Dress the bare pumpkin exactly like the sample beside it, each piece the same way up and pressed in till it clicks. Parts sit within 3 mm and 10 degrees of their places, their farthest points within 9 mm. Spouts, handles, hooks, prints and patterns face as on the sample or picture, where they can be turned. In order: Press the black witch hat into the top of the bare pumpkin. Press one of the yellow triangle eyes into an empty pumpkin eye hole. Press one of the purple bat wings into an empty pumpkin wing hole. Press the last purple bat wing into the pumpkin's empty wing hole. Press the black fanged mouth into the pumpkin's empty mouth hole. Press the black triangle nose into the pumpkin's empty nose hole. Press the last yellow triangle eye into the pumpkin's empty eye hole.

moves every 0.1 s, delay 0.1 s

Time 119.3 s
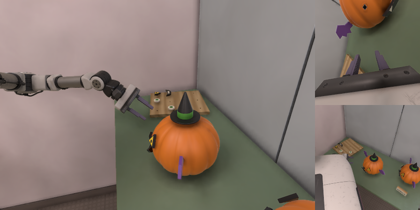C527 R486600419575564482438558446044e352564446

R505503544512503513500
R505502544513503513503
R505502545513504513500
R505502545513504513500
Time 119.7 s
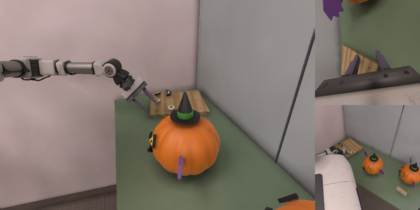C527 R488600440559580492424552461047e363546453

R505502545513504513500
R505501545513504514503
R505501545513504514500
R505501545513504513500
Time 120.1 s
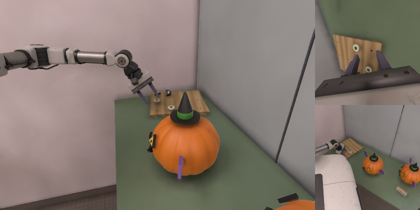C527 R489601459542591504412541475050e375536453

R504501546513504513500
R504500546513504513503
R505500546514504513500
R505500546514504513500
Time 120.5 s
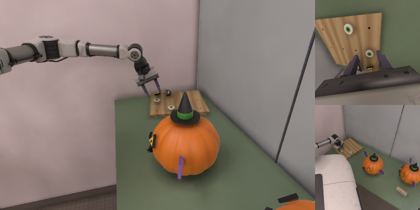C527 R490601475526595516405529485053e385531452

R505499547514504513500
R505500546513504513503
R505503544512503512500
R505506539511503511500
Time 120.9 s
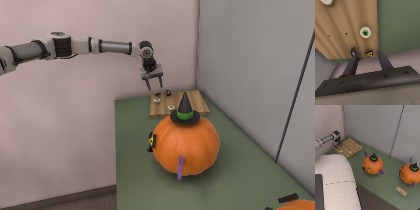C527 R492600494510594532401512495056e400529447

R503512526508502508500
R501515513505501504500
R500512504
hold
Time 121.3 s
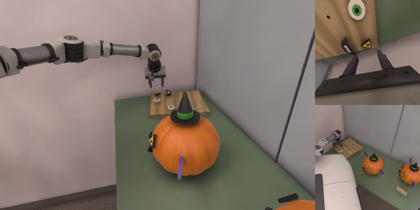C527 R493604505500591541400500499056e413533441

hold
hold
R501510501
R502520501501500500500
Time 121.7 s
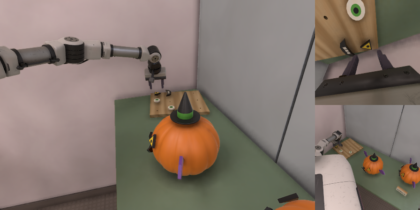C527 R493605505500591542400500499056e413534441

R503524500
R502520500
R500511501
hold
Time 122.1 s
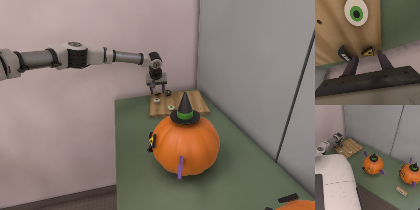C527 R494613505499590543400500499056e415539439

R500500500
R500500499500500500460
R501500499500500500460
R500500500500500500460
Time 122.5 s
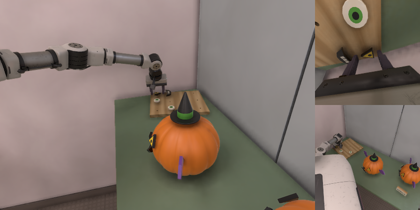C527 R493614505499590543400500499056e415539439

hold
R500500500500500500460
R500500500500500500461
hold
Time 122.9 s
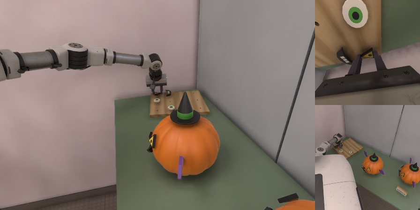C527 R493615505499590543400500499035e415539439

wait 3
R500490500
R500478498
R499468486498502496500
R498465472496505492500
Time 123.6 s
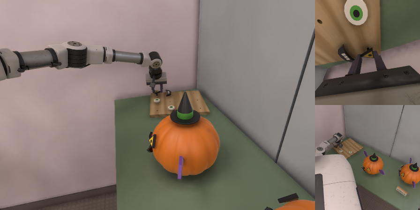C527 R494609505500590543400500499035e411534442

R496469459495507488500
R496475450494509486500
R495480445493510485500e448491519
R495482443492510484500e451497514
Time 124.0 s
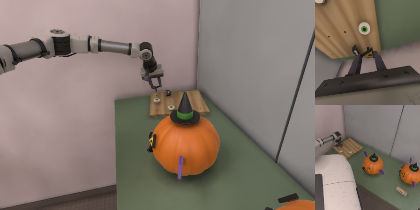C527 R493598491517591538401516507035e395526449

R496483444492510484500
R496486443492510484500
R497484444493510483500
R496487443493510484500
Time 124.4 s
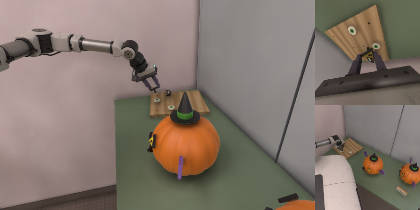C527 R492590465545586523411541519035e373526454

R496489444493510484500
R496491444492510484500
R495492445493510483500
R494493445493510483500
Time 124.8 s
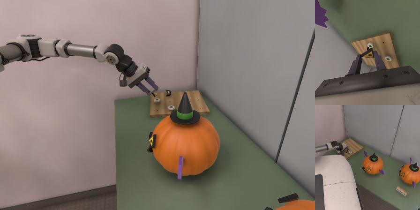C527 R491586445564576511424560525035e364531454

R494495444493510484500
R495496445493510484500
R495497445493509484500
R494499446493509484500
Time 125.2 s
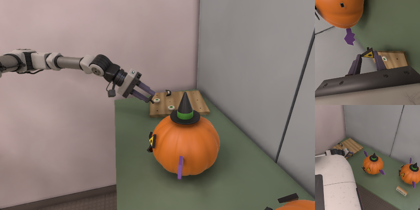C527 R489584420582557493447580528035e353550451

R495501447494509485500
R497502452495508486500
R503505464496506491500
R507506477498503495500
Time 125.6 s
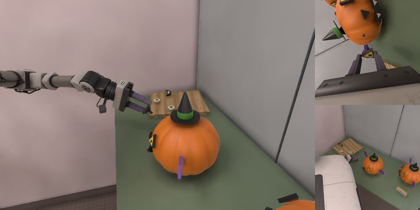C527 R488584401589540480466590527035e350566446

R506505489
hold
hold
R500500501
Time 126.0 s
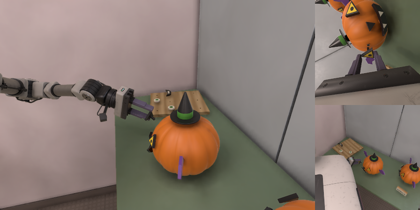C527 R490586394591536477470592526035e353573443

hold
hold
R504501500
R507503499499501500500
R509504499499501499500
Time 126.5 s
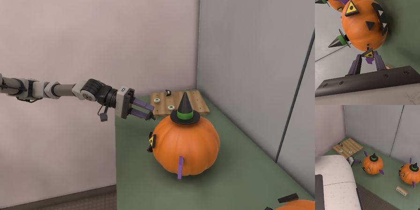C527 R492587394590536476471592526035e354573443

R508505500499501499500
R506503499
R504502498
R504502497
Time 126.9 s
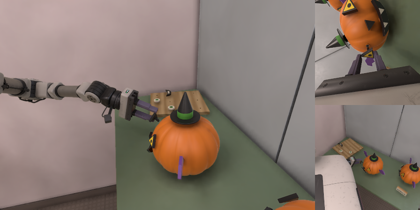C527 R494588394590535475472592526035e356573443

R504503496
R506503494
R508504493
R509505493
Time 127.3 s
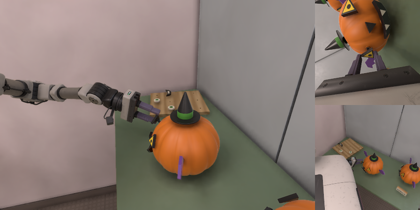C527 R497590392590535475471592526035e359576442

R509505493
R508505494
R507504494
R506504495
